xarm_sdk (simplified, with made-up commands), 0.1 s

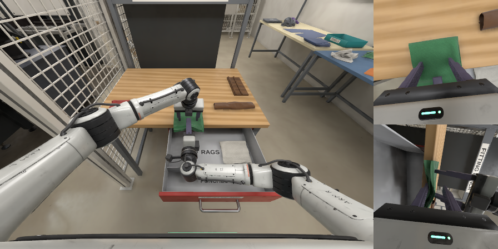R 580 -10 882, 99 0 -11, 11 0 99, 46. L 627 -9 879, 35 0 -94, 0 -100 0, 84. Base. Head 0 49. Camera 148 0 1372, 66 0 -75, 0 -100 0
right.set_servo_cartesian([580.0, -9.6, 881.7, 96.3, -0.2, 90.0])
right.set_gripper_position(303)
left.set_servo_cartesian([627.4, -9.0, 878.9, -179.9, -20.6, -0.1])
left.set_gripper_position(555)
base.move(0.0, 0.0, 0.0)
head.move(0.0, 48.7)

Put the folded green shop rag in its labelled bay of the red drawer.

right.set_servo_cartesian([580.0, -9.5, 881.6, 96.5, -0.2, 90.0])
left.set_servo_cartesian([624.9, -8.9, 878.1, -179.9, -20.1, -0.1])
head.move(0.0, 48.6)
